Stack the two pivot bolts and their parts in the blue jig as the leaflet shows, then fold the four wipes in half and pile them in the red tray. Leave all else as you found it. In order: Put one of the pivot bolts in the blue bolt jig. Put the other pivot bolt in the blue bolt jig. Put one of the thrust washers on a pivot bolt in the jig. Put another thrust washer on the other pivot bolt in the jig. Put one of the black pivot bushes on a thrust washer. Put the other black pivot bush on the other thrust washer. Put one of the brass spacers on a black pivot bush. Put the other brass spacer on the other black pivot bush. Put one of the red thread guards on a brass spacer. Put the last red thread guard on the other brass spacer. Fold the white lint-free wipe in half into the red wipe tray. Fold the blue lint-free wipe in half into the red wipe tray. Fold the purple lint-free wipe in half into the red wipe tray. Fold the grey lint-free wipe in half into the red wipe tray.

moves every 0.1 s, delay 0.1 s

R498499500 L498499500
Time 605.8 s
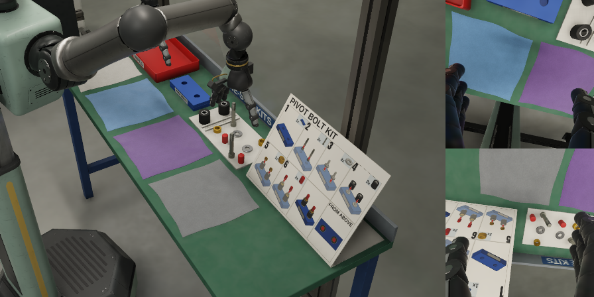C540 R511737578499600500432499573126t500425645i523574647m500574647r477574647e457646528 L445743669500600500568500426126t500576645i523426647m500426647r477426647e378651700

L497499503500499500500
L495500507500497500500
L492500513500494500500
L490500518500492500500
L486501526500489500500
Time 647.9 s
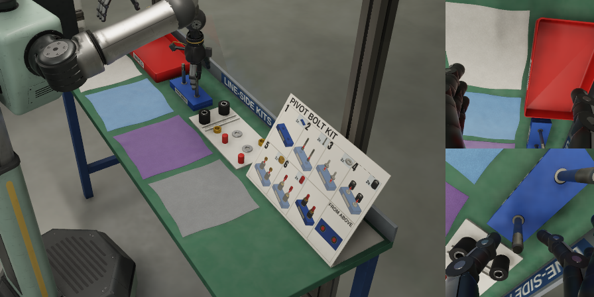C540 R478780684500600500521500598065t500457652i523592637m500540653r477592637e470679615 L403749757500600500586500551126t500576645i523426647m500426647r477426647e334661733

Rm500519495
Rt500492497
Rt500497499m500502499
R499497499t500502499m500496499
R499493499t500507500m500492500
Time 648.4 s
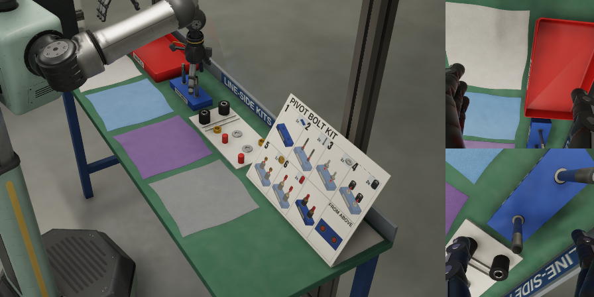C540 R478780684500600500521500598126t500426646i523603629m500573647r477601631e470679615 L403749757500600500586500551126t500576645i523426647m500426647r477426647e334661733

R500486498t500509499m500490499
R501480497t500510499m500490499
R504477492500501500500t500509500m500490500
R508476485t500507500m500490500
R514483478500501500500t500506499m500489500
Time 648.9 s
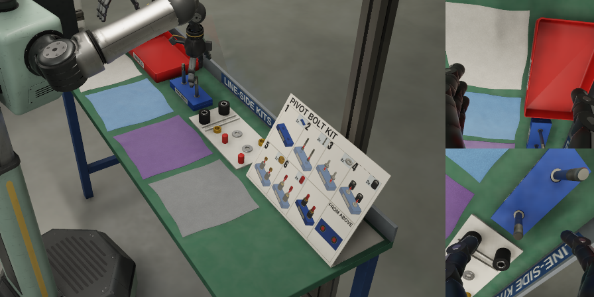C540 R479772683500600500521500598102t500438645i523603629m500558646r477601631e470675613 L403749757500600500586500551126t500576645i523426647m500426647r477426647e334661733

R518492473t500507500m500489500
R520499470500501500500t500507499m500489495
R520502470500501500500t500508500m500489491e509497477
R519502471500501500500t500509500m500489487
R519501471500501500500t500509497m500496493
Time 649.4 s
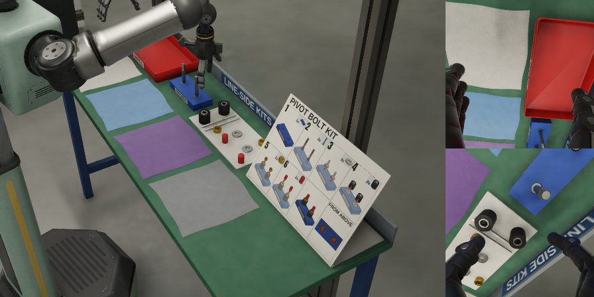C540 R488769669500600500523500597075t500447645i523603629m500540642r477601631e476672600 L403749757500600500586500551126t500576645i523426647m500426647r477426647e334661733

R520502470500502500500t500509494m500496493
R519502471t500509491m500497496
R519502470t500509488
R519502471500501500500t500505492
R519502471t500502495
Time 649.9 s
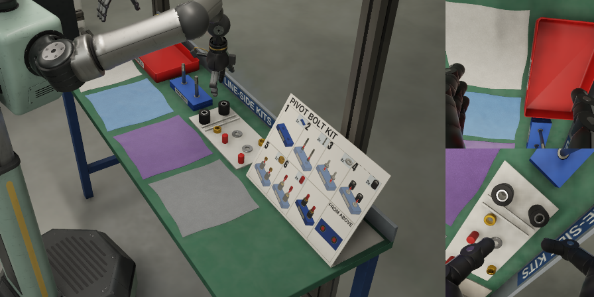C540 R499770654500600500525500597052t500462636i523603629m500531631r477601631e480673586 L403749757500600500586500551126t500576645i523426647m500426647r477426647e334661733

R520502471500501500500t500501497e503501482
R519502471t500502497e502500483
R518504471500501499500t500501503m500496499e502502484
R516511474t500499503m500499500
R514519479500501500500t500501501m500498500
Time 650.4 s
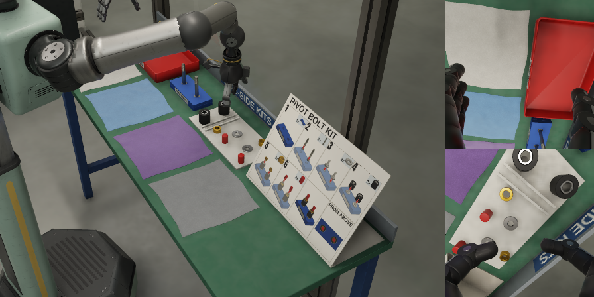C540 R510772639500600500527500596047t500466630i523603629m500531630r477601631e482673574 L403749757500600500586500551126t500576645i523426647m500426647r477426647e334661733

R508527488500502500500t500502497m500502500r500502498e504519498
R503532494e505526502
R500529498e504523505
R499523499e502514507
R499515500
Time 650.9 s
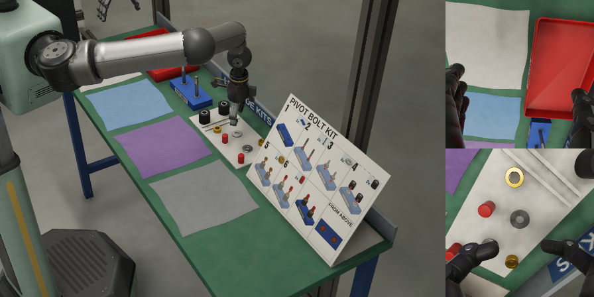C540 R514786633500600500529500596046t500467629i523603629m500531630r477601631e484683571 L403749757500600500586500551126t500576645i523426647m500426647r477426647e334661733

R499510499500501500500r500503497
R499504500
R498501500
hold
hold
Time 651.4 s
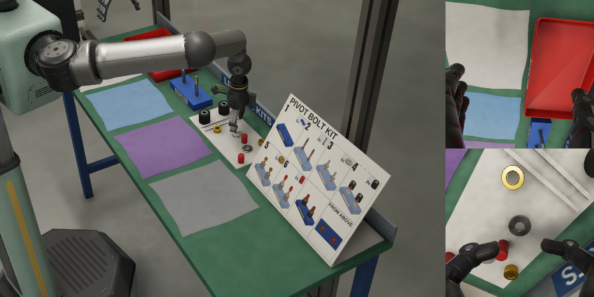C540 R514791633500600500529500596046t500468628i523603629m500531630r477601631e484685573 L403749757500600500586500551126t500576645i523426647m500426647r477426647e334661733

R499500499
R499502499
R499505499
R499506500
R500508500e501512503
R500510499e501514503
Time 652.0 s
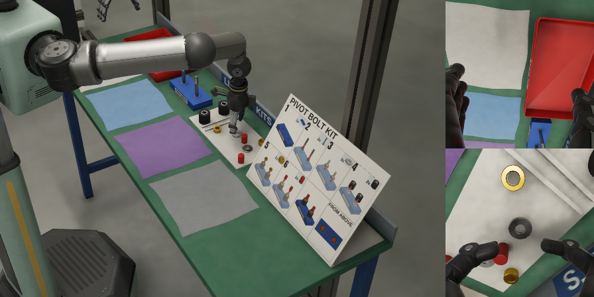C540 R514794633500600500529500596046t500468628i523603629m500531630r477601631e484687573 L403749757500600500586500551126t500576645i523426647m500426647r477426647e334661733

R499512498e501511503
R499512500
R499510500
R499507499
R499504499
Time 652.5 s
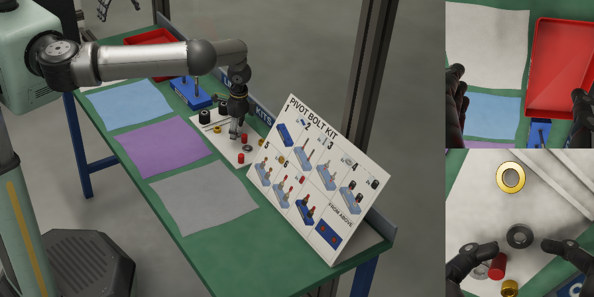C540 R514799633500600500529500596046t500468628i523603629m500531630r477601631e485692574 L403749757500600500586500551126t500576645i523426647m500426647r477426647e334661733

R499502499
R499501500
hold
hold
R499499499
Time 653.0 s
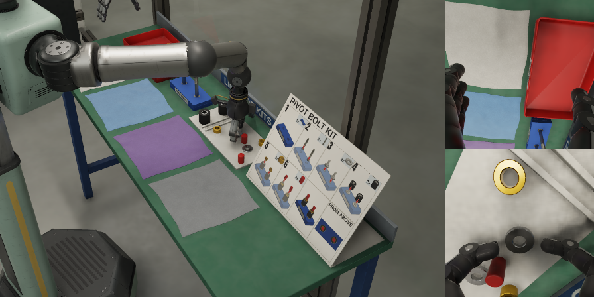C540 R514802633500600500529500596046t500468628i523603629m500531630r477601631e485693574 L403749757500600500586500551126t500576645i523426647m500426647r477426647e334661733

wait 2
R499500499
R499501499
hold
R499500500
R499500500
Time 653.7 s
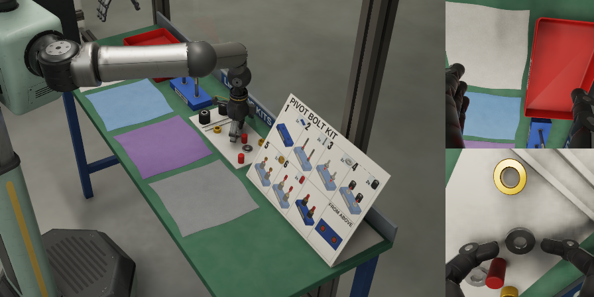C540 R514802633500600500529500596046t500468628i523603629m500531630r477601631e485693574 L403749757500600500586500551126t500576645i523426647m500426647r477426647e334661733

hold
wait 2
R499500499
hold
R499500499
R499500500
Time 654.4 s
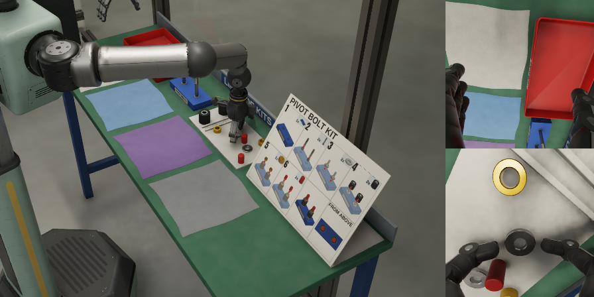C540 R514803633500600500529500596046t500468628i523603629m500531630r477601631e485694574 L403749757500600500586500551126t500576645i523426647m500426647r477426647e334661733

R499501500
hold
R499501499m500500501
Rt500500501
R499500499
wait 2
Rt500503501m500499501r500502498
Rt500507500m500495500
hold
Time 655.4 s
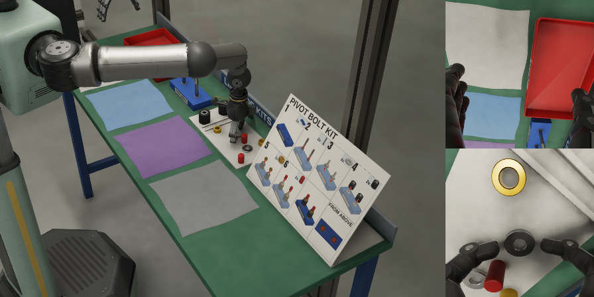C540 R514803633500600500529500596045t500468629i523603629m500531630r477601631e485694574 L403749757500600500586500551126t500576645i523426647m500426647r477426647e334661733

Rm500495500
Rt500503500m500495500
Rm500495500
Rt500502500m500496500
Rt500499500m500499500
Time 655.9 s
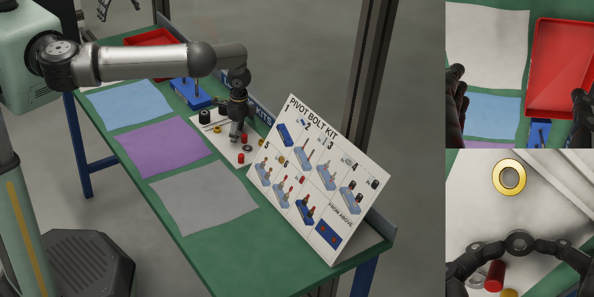C540 R514803633500600500529500596032t500474629i523603629m500524630r477600632e485694574 L403749757500600500586500551126t500576645i523426647m500426647r477426647e334661733

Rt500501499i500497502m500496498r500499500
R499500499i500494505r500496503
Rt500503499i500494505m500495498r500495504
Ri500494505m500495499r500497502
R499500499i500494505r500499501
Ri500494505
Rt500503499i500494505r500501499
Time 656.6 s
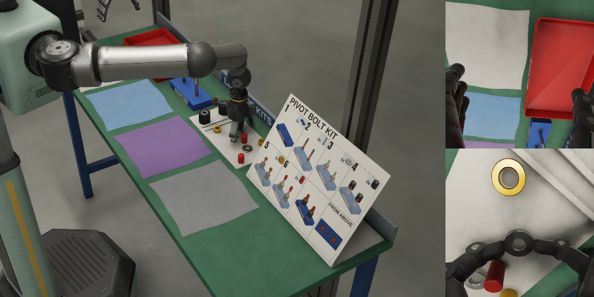C540 R514803633500600501529499596030t500474628i523599632m500522630r477591639e485694574 L403749757500600500586500551126t500576645i523426647m500426647r477426647e334661733

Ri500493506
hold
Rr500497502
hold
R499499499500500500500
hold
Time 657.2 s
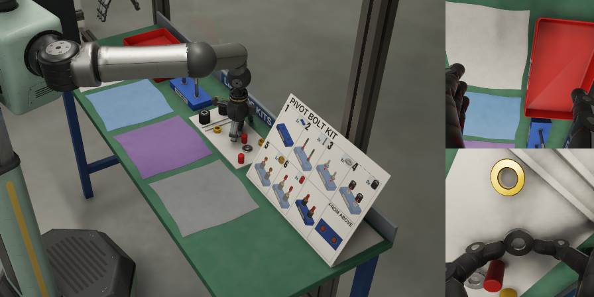C540 R514803633500600501529499596030t500474628i523598634m500522630r477589640e485694574 L403749757500600500586500551126t500576645i523426647m500426647r477426647e334661733

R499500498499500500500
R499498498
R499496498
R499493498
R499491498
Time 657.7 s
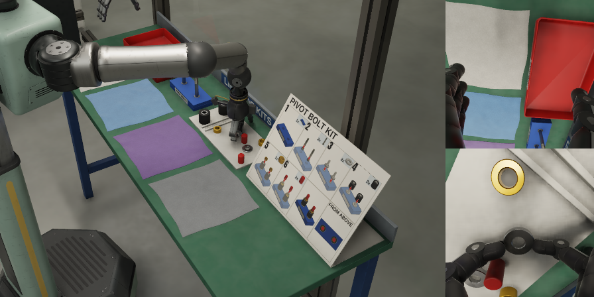C540 R514802633500600501530499596030t500474628i523596635m500522630r477588641e485693574 L403749757500600500586500551126t500576645i523426647m500426647r477426647e334661733

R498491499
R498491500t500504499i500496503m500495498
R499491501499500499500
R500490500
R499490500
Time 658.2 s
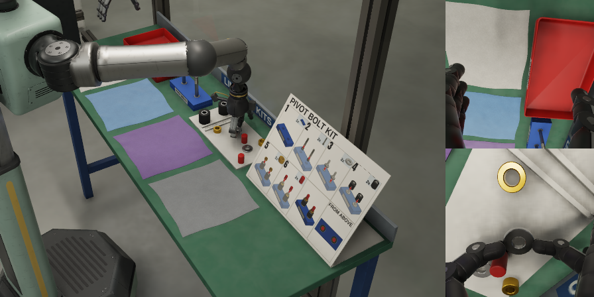C540 R514798633500600500530500595029t500475629i523592638m500522630r477588641e485691573 L403749757500600500586500551126t500576645i523426647m500426647r477426647e334661733

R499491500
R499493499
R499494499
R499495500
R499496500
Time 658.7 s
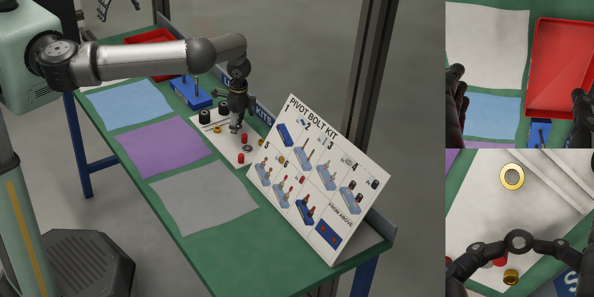C540 R514794633501600500530500595029t500475629i523590639m500522630r477588641e485690572 L403749757500600500586500551126t500576645i523426647m500426647r477426647e334661733

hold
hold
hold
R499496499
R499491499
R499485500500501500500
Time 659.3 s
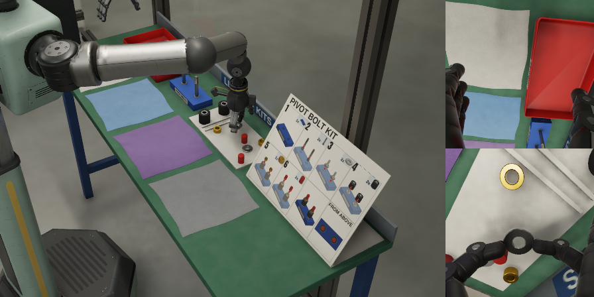C540 R514793633501600500530500596029t500475629i523590639m500522630r477588641e485689572 L403749757500600500586500551126t500576645i523426647m500426647r477426647e334661733

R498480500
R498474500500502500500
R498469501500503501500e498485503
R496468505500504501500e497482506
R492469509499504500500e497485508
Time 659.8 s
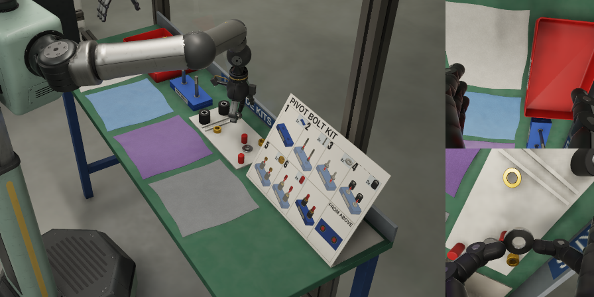C540 R514783633500600500532500595029t500475629i523590639m500522630r477588641e484683570 L403749757500600500586500551126t500576645i523426647m500426647r477426647e334661733

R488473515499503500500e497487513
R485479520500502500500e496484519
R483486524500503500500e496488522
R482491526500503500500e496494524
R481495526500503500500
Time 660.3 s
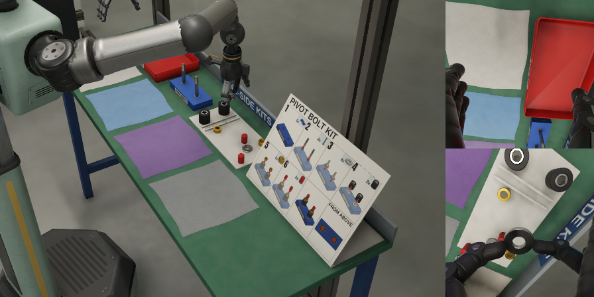C540 R508769642500600499538500592029t500475629i523590639m500522630r477588641e482675576 L403749757500600500586500551126t500576645i523426647m500426647r477426647e334661733

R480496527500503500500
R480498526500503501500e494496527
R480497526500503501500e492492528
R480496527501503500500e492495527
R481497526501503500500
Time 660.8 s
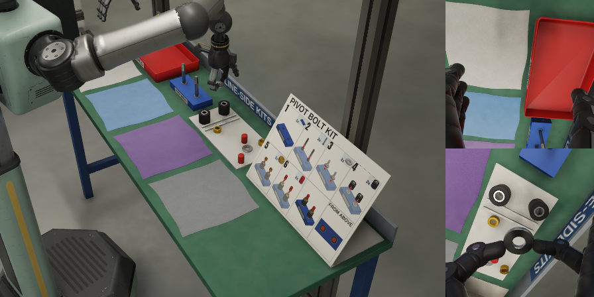C540 R498767657499600499544501590029t500475629i523590639m500522630r477588641e479672589 L403749757500600500586500551126t500576645i523426647m500426647r477426647e334661733

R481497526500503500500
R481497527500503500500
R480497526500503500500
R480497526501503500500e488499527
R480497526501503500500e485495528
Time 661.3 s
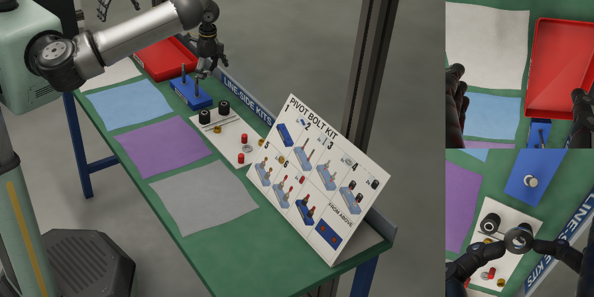C540 R489766670500600499548501588029t500475629i523590639m500522630r477588641e475673602 L403749757500600500586500551126t500576645i523426647m500426647r477426647e334661733

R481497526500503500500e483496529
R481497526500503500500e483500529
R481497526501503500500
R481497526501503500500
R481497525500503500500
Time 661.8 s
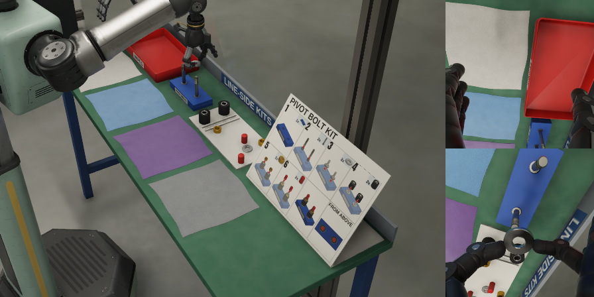C540 R478765687499600499554501584029t500475629i523590639m500522630r477588641e467671616 L403749757500600500586500551126t500576645i523426647m500426647r477426647e334661733

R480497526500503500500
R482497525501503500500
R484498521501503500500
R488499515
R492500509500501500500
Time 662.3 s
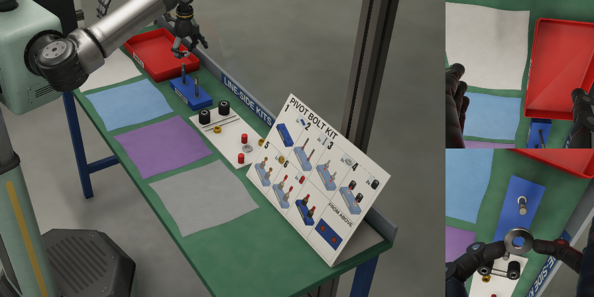C540 R468764701499600500559501581029t500475629i523590639m500522630r477588641e457674629 L403749757500600500586500551126t500576645i523426647m500426647r477426647e334661733

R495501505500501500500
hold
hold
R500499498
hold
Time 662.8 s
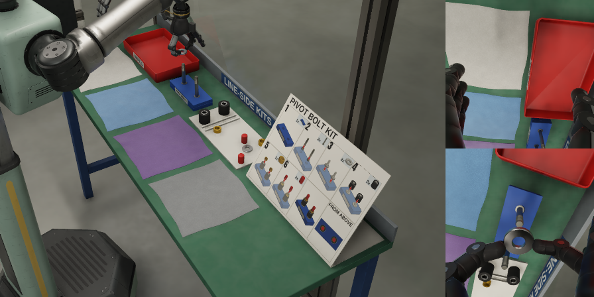C540 R466765705499600500560501580029t500475629i523590639m500522630r477588641e454675632 L403749757500600500586500551126t500576645i523426647m500426647r477426647e334661733

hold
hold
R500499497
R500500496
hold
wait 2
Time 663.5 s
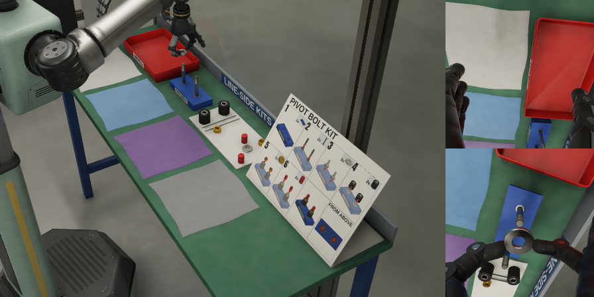C540 R466765704499600500560501580029t500475629i523590639m500522630r477588641e454675632 L403749757500600500586500551126t500576645i523426647m500426647r477426647e334661733

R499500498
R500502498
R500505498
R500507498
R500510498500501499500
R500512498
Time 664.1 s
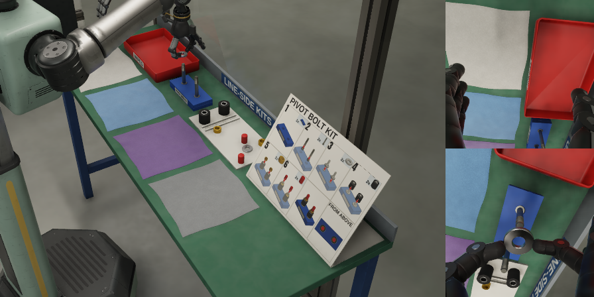C540 R466767704500600500560501580029t500475629i523590639m500522630r477588641e455677632 L403749757500600500586500551126t500576645i523426647m500426647r477426647e334661733

R500513498e498506503
R500513498
R500510498
R500508498
R500505498501500500500
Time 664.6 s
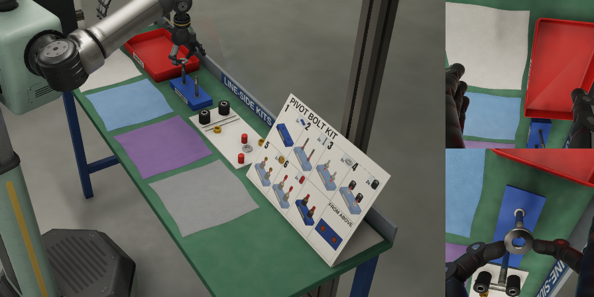C540 R466774704500600499560500580029t500475629i523590639m500522630r477588641e455680633 L403749757500600500586500551126t500576645i523426647m500426647r477426647e334661733

R499504498
hold
hold
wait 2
R500500498
R500501498
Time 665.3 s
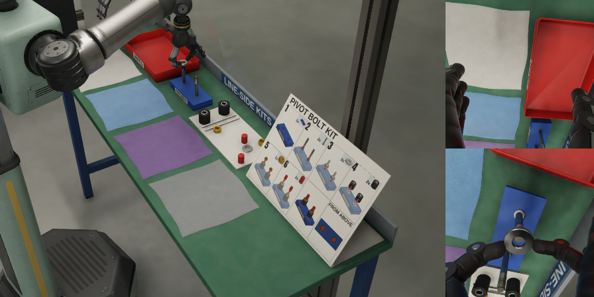C540 R466776704500600500560500580029t500475629i523590639m500522630r477588641e455681633 L403749757500600500586500551126t500576645i523426647m500426647r477426647e334661733

R500502498
R500503498
R499504498
R499504498
R500505498
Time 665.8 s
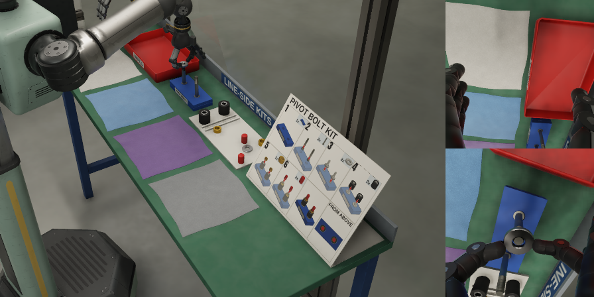C540 R466778704500600500560500580029t500475629i523590639m500522630r477588641e455682633 L403749757500600500586500551126t500576645i523426647m500426647r477426647e334661733

R500505498
R500505498
R500504498
R499504498
R499505498
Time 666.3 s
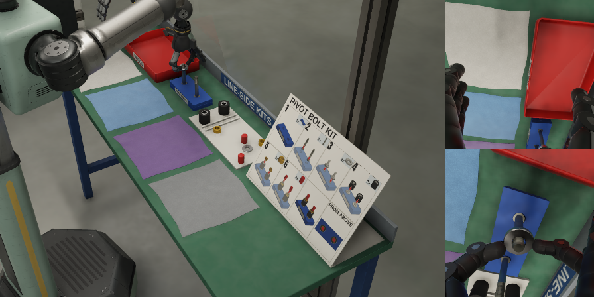C540 R466781704500600500560500580029t500475629i523590639m500522630r477588641e455684634 L403749757500600500586500551126t500576645i523426647m500426647r477426647e334661733

R500505498
R500505498
R500505498
R500505498
R500504498
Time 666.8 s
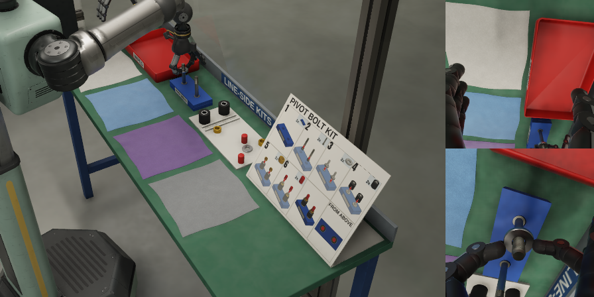C540 R466784704500600500560500580029t500475629i523590639m500522630r477588641e455686634 L403749757500600500586500551126t500576645i523426647m500426647r477426647e334661733

R499504498
R499505498
R500505498
R500505498
R500505498
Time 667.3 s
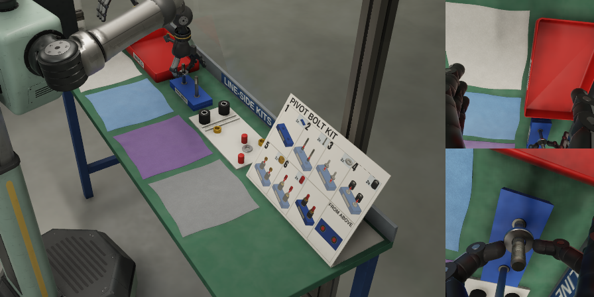C540 R466787705500600500560500580029t500475629i523590639m500522630r477588641e455688634 L403749757500600500586500551126t500576645i523426647m500426647r477426647e334661733

R499505498
R499504498
R500504498
R500505498
R500505498
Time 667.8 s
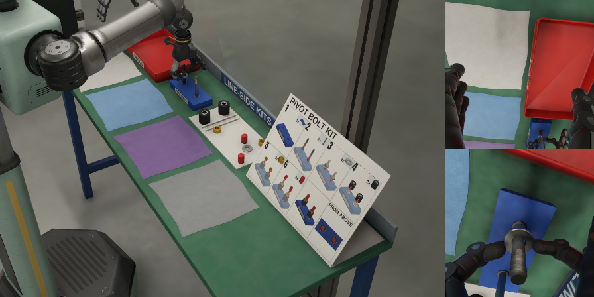C540 R466790704500600500560500580029t500475629i523590639m500522630r477588641e455690635 L403749757500600500586500551126t500576645i523426647m500426647r477426647e334661733

R499505498
R500505498
R500505498
R500504498
R499504498
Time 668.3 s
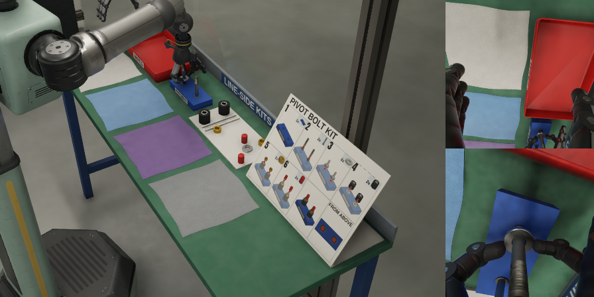C540 R466793705500600500560500580029t500475629i523590639m500522630r477588641e454693635 L403749757500600500586500551126t500576645i523426647m500426647r477426647e334661733

R500505498
R500504498
R499503498
R499502498
R500501498i500501499m500495499
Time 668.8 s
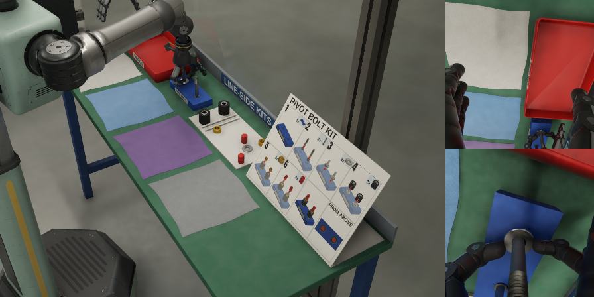C540 R466796705500600500560500580029t500475629i523590639m500522630r477588641e454695636 L403749757500600500586500551126t500576645i523426647m500426647r477426647e334661733

R500500498
hold
Ri500498501
hold
Ri500496502
Rt500502499i500499501m500497499
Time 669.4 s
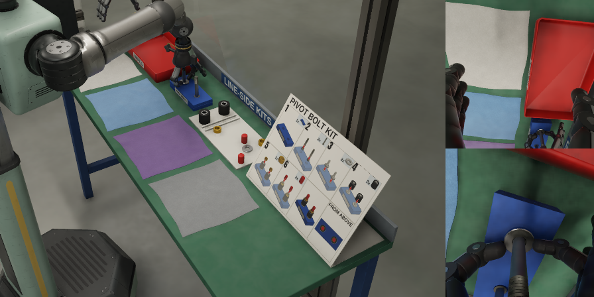C540 R466797705500600500560500580029t500475629i523587640m500522631r477588641e454695636 L403749757500600500586500551126t500576645i523426647m500426647r477426647e334661733

Rt500500499i500502499m500499500
Rt500499500m500501500
hold
Rt500498500m500502500
Rt500497500i500502498m500503500r500502499
Rt500494501i500507495m500506500r500508494
